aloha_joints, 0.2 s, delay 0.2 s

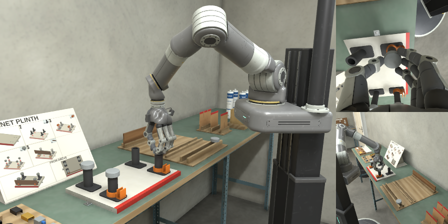R joints -45 63 -68 124 57 69 138, 480 -78 121, -2 1 -100, -69 72 2, 43, tips 0 -32 176, 30 21 176, 0 34 179, -30 20 176. Torso joints 918. Base. Camera 511 1193 535, -5 -98 -20, -100 5 1
[-0.786, 1.093, -1.185, 2.167, 0.992, 1.205, 2.408, 0.28, 0.000, -0.032, 0.176, 0.030, 0.021, 0.176, 0.000, 0.034, 0.179, -0.030, 0.020, 0.176, 0.918, 0.000, 0.000, 0.000]

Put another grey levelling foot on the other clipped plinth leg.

[-0.795, 1.112, -1.197, 2.170, 1.003, 1.227, 2.497, 0.19, 0.000, -0.022, 0.174, 0.030, 0.021, 0.176, 0.000, 0.021, 0.176, -0.030, 0.020, 0.176, 0.918, 0.000, 0.000, 0.001]
